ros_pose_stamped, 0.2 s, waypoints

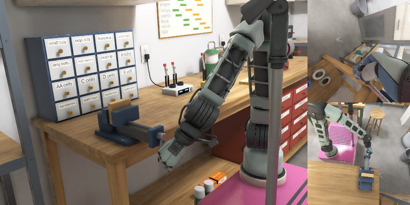R 345 432 857, 58 -27 -76, 0 94 -34, 0, tips 13 41 102, 20 42 105, 4 32 101, -8 36 46, -19 35 43. Camera -210 1008 1297, 70 -67 -27, -70 -71 -7
pose: {position: {x: 0.3448, y: 0.4316, z: 0.8570}, orientation: {x: -0.054, y: 0.938, z: -0.163, w: 0.302}}
gripper: {position: 0.0000}
thumb: {thumb_x: 0.0132, thumb_y: 0.0407, thumb_z: 0.1020}
index: {index_x: 0.0195, index_y: 0.0417, index_z: 0.1054}
middle: {middle_x: 0.0042, middle_y: 0.0322, middle_z: 0.1007}
ring: {ring_x: -0.0083, ring_y: 0.0359, ring_z: 0.0465}
little: {little_x: -0.0185, little_y: 0.0355, little_z: 0.0430}

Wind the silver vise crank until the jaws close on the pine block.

pose: {position: {x: 0.3430, y: 0.4677, z: 0.8873}, orientation: {x: -0.054, y: 0.939, z: -0.162, w: 0.298}}
thumb: {thumb_x: 0.0162, thumb_y: 0.0596, thumb_z: 0.0919}
index: {index_x: 0.0159, index_y: 0.0281, index_z: 0.0989}
middle: {middle_x: 0.0042, middle_y: 0.0291, middle_z: 0.0989}
ring: {ring_x: -0.0084, ring_y: 0.0353, ring_z: 0.0471}
little: {little_x: -0.0181, little_y: 0.0350, little_z: 0.0430}
